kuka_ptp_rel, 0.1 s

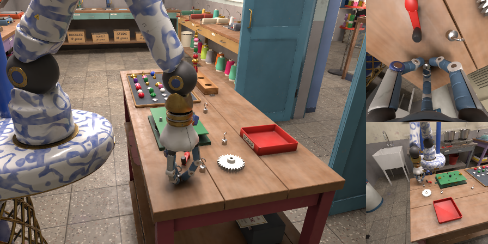R joints 29 26 1 128 0 26 42, 375 -166 865, 0 0 -100, 34 -94 0, 13, tips 0 -15 146, 12 7 146, -13 8 146. Torso joints 543. Base. Camera 219 -740 1300, 25 87 -44, 96 -27 2

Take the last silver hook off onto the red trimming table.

PTP_REL {A1 0.04, A2 -0.15, A3 0.00, A4 0.09, A5 0.01, A6 0.06, A7 -0.05}
GRIP(16.6)
SET_thumb({thumb_x 0.0, thumb_y -1.1, thumb_z 0.1})
SET_index({index_x 1.5, index_y 0.9, index_z 0.3})
SET_middle({middle_x -1.8, middle_y 0.9, middle_z 0.2})
